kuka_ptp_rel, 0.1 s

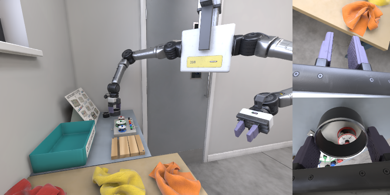R joints 40 89 -87 95 82 -43 -87, 286 -603 967, 0 -1 -100, -99 -13 0, 84. L joints 58 59 -101 118 -16 -35 89, 481 205 1054, 75 -43 -50, -50 -87 0, 29. Torso joints 554. Base. Camera 1034 122 1292, -84 -49 -22, -50 87 -1

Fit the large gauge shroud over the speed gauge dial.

R: PTP_REL {A1 0.79, A2 -1.46, A3 1.22, A4 2.24, A5 -2.60, A6 -2.84, A7 6.41}
R: GRIP(73.8)
